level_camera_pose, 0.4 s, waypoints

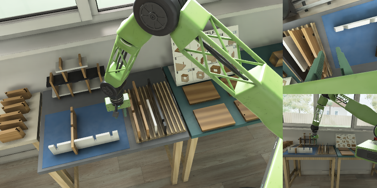R -168 962 676, 0 100 0, -97 0 -23, 36. Base. Camera 1099, -5 76 65, 100 7 0
R458741419500600500403500477036 B500500500

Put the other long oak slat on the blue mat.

R474744423500600500402500479036
